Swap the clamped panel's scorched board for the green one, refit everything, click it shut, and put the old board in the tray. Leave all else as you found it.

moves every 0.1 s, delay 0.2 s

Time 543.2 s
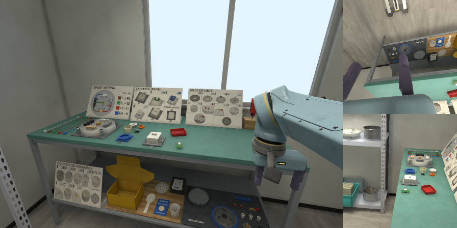C518 R557573331499600500402500522072e551526250

hold
B503500502
B511500508
B523500517
B534499525
B544498532
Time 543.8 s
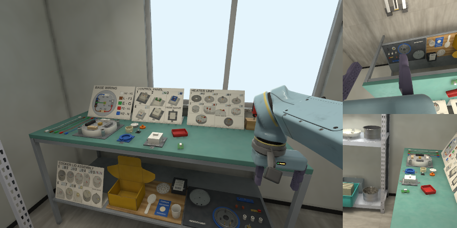C518 R557573331499600500402499522072e551526250

B551498538
B557496543
B561493546
B562491548
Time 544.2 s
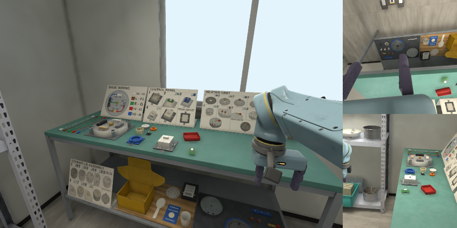C518 R557573331500600500402500522072e550526247

B560489547
B557487545
B552487541
B544488536
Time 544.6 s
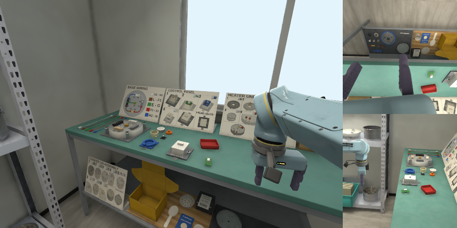C518 R557573331499600500402500522072e549526247

B537488531
B528489524
B518493515
B508497507
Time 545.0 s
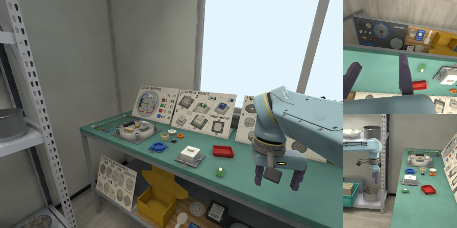C518 R557573331499600500402500522072e551526250

hold
hold
hold
hold
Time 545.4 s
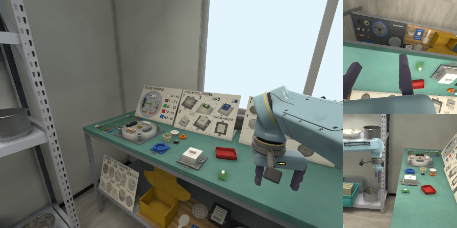C518 R557573331499600500402499522072e551526250

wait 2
R500497500
R500492500e500492500
R500486500e500484500
R500481500e500480500
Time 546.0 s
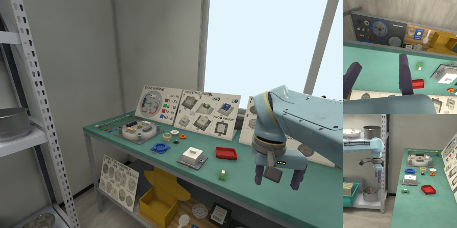C518 R557572331499600500402499522072e551526250

R500476500e500479500
R500474500e500479500
R500478500e500480500
R500480500e500480500
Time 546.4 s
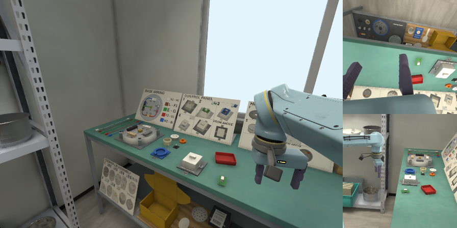C518 R557571331499600500402499522072e551527250

R500480500e500480500
R500479500e500480500
R500481500e500480500
R500481500e500480500
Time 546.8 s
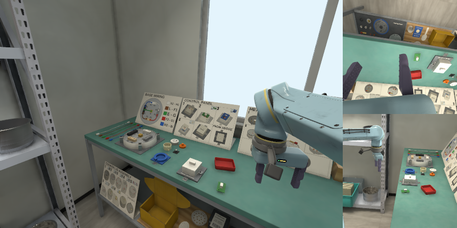C518 R557571331499600500402499522072e551527250

R500480500e500480500
R500480500e500480500
R500481500e500480500
R500480500e500479500
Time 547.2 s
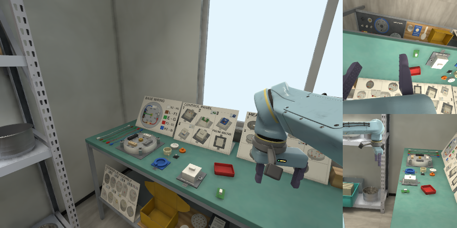C518 R557571331499600500402499522072e551526250

R500480500e500479500
R500481500e500479500
R500486500e500479500
R500491500e500486500
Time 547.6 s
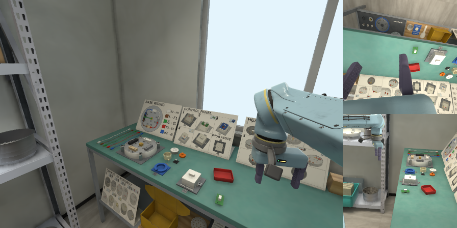C518 R557571331499600500402499522072e551526250

hold
R500500500
hold
hold
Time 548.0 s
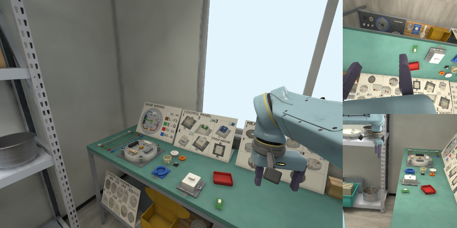C518 R557573331499600500402500522072e551526250

R496501509
R491505519500502500500
R486516531500504500500
R483525537500505500500
R481532542500506500500
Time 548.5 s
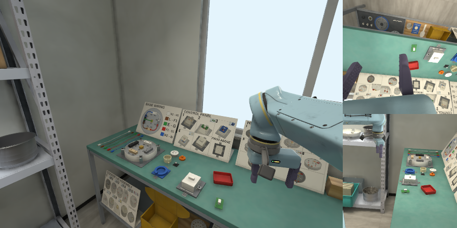C518 R555575336500600500403500524072e551527257

R481534543500507500500
R481534543501507500500
R481534544501507500500
R481534543501507500500
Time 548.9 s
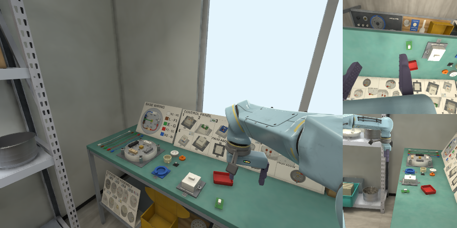C518 R546590357500600499406500534072e551531277

R481534542501506500500
R481534542501507501500
R482534543500508501474
R482535544500508500500
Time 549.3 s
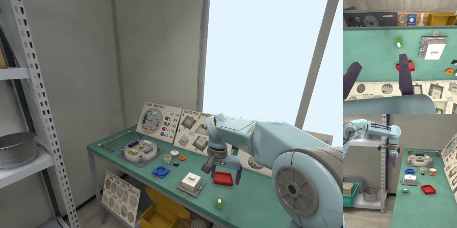C518 R538603373500600500409500542072e549540297

R481534544501507500500
R481534544501506500500
R481534543501504500500
R482534542501504500500
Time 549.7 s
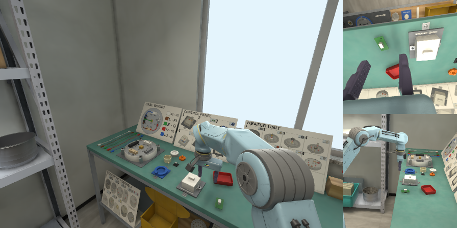C518 R530618392499600500414500552046e543554316

R483532539501504500500
R487525531
R491517521500502500500
R496507510
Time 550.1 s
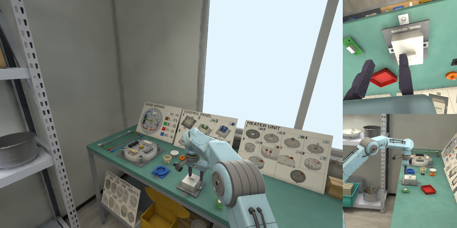C518 R522632409500600500417500556046e537574331

hold
hold
hold
R504504509
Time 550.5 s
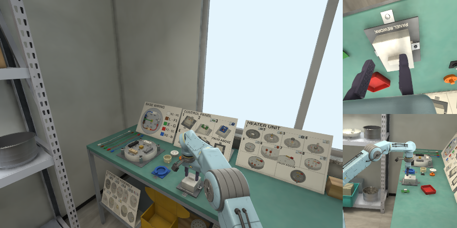C518 R521635414500600500418500558046e536579334

R507508517501499500500
R506514514
R503514506
R502510501
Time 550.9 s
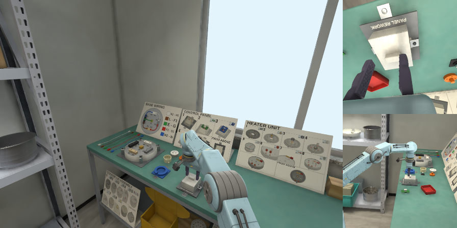C518 R523639418500600500418500557046e537586338

R502506500
hold
R501500500
R501500500500500500460
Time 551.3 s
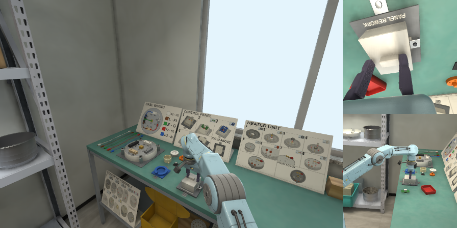C518 R523641419499600501418499557046e537587338

R501500499500500500460
R501500499500500499460
R501500500500500499463
hold
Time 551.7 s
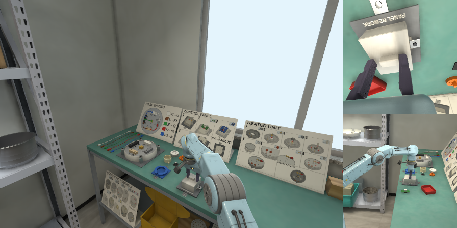C518 R523641418500600501418499557031e537586338

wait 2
R501496500
R501492500
R501488500
R499491500
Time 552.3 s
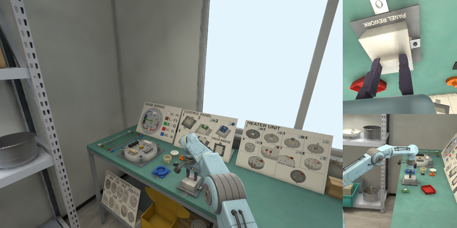C518 R524640418500600501418500557031e537586338

R499496500
hold
R500500500
hold
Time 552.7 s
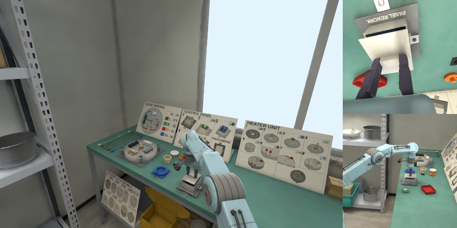C518 R524637419500600501418500557031e537586338

R501499499
R508498494
R518497488
R528497480
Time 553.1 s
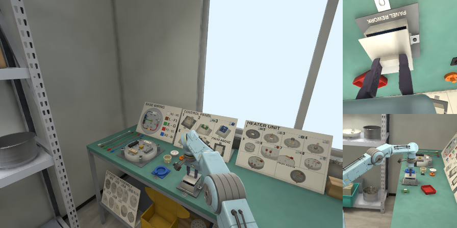C518 R526637417500600501418500557031e538583337

R536498474
R543501470
R546505468
R548508466
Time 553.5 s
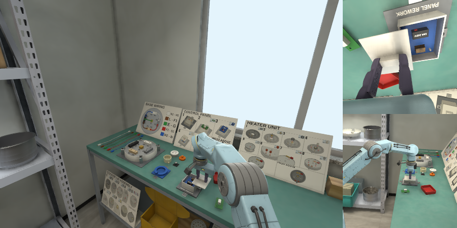C518 R542638405500600501418499557031e547567328

R548508466
R549509466499500500500
R548508467
R548508467
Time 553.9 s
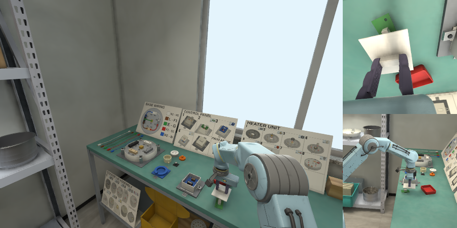C518 R564642390500600501418500557031e558556318

R546508467
R539512472
R527515481
R515515490
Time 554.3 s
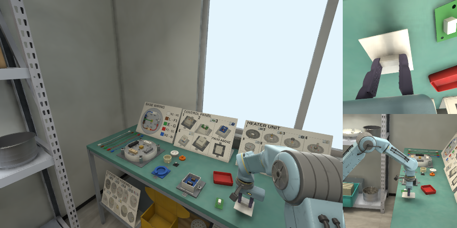C518 R580645379500600501418499557031e568551311

R506513496
R500508500
hold
hold
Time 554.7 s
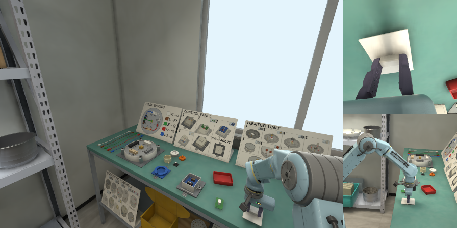C518 R584651376500600500418500557031e570552311

R500501500500500500513
hold
hold
hold
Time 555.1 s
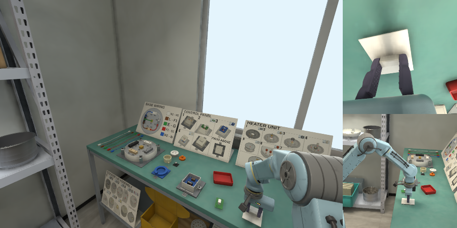C518 R584651376500600500418500557040e570552311

hold
R500499500
R498498501
R498493501
R499486501
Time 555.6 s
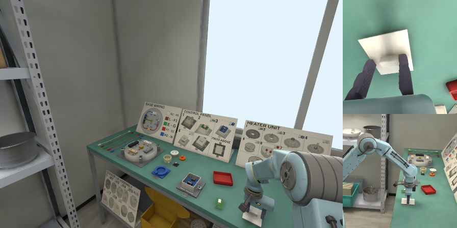C518 R583650376500600500418500557044e570552311

R485483508e495497497
R464485520
R450488528
R446490531
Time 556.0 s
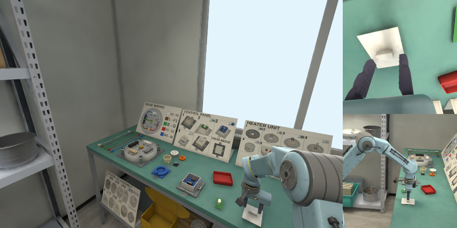C518 R576644380500600500418500557044e566551311

R446492531500501501500
R444493532500501501490
R445494531
R445496531500500500500
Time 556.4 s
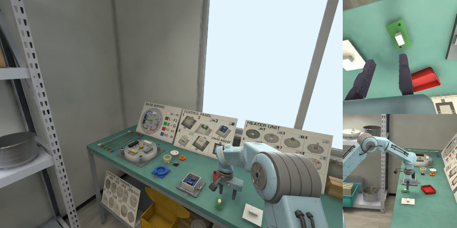C518 R552640394499600500418500558042e555557319

R445500531
R446502530
R455503525
R467504519
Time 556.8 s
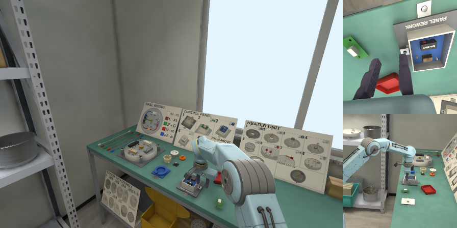C518 R529639407500600500418500558034e542570329

R483503510
hold
R499500501
hold
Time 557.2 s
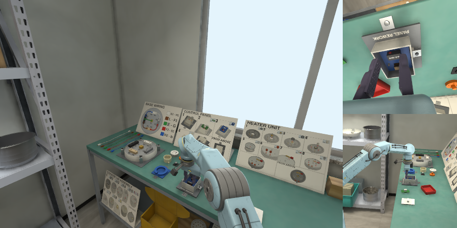C518 R519640412500600500418500558034e536578334

hold
R502504502
R505509507
R505514507
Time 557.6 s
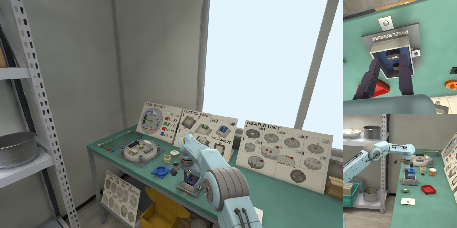C518 R520641413499600500418500558034e536579334

R503516504
R501512501
R501507500
R501502499
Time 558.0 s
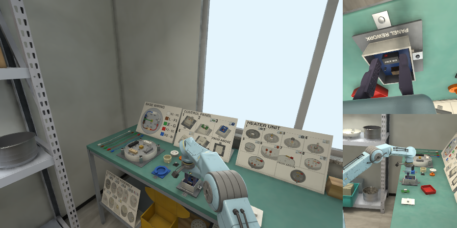C518 R521647415499600500418500557034e537583336

hold
R501500500
R501500500500500500466
hold
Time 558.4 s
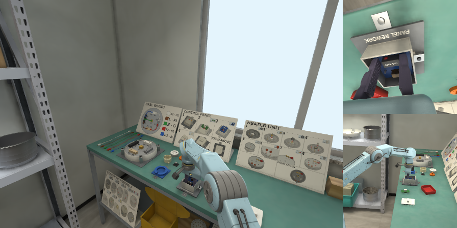C518 R521647415499600500418499557034e537582336

hold
hold
hold
R500495500
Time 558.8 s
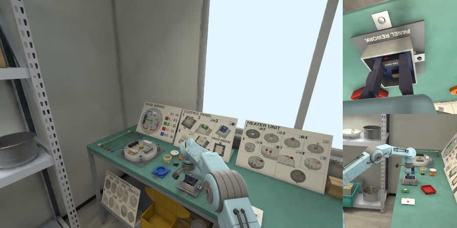C518 R521647415499600500418499557027e537582336

R500489500
R500483500
R500480500
R500484500
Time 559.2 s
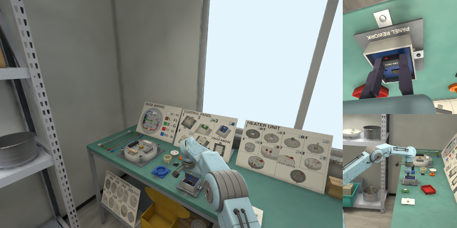C518 R522643415499600500418499557027e537581335

R499493500
hold
R500501500
hold
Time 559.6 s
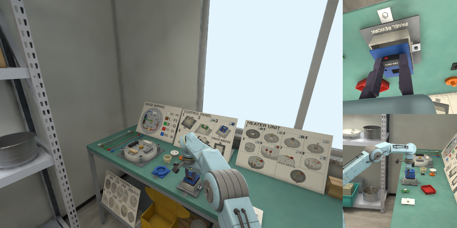C518 R521639415499600500418499557027e537580335

R508497497
R518493494
R534494489
R548500483
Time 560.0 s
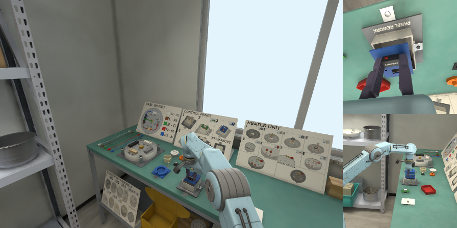C518 R527637413499600500418499557027e539577334

R557507480
R559512479
R558517480
R557518480e533489490
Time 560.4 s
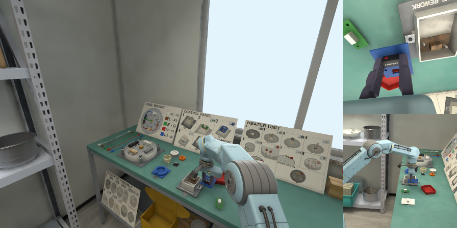C518 R551641404499600500418499557027e552567327

R548519483500501499500e528494493
R535519487
R519517493
R508513498
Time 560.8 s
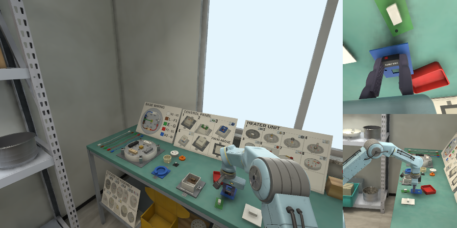C518 R570650398500600500419500558027e563564324

R501508500
hold
hold
R499502500500500500513
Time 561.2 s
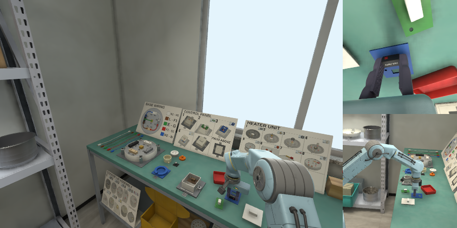C518 R571652397500600500419500558027e564565325

hold
hold
hold
hold
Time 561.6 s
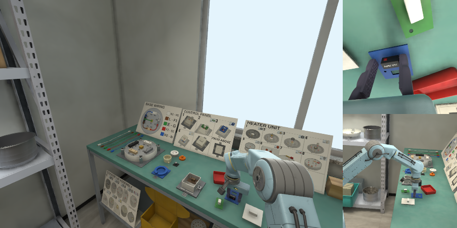C518 R570653397500600500419500558040e564565325

R500499501
R500495501
R500489500
R495483502499504501500
R482482511498516502500
R470485517496527504500
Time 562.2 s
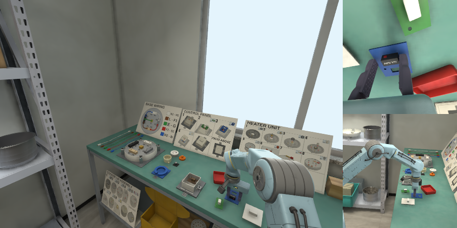C518 R570649398500600500419500559040e564564324

R467490518496534506500
R470491517498538508500
R469491518498541509500
R467491519498544509500
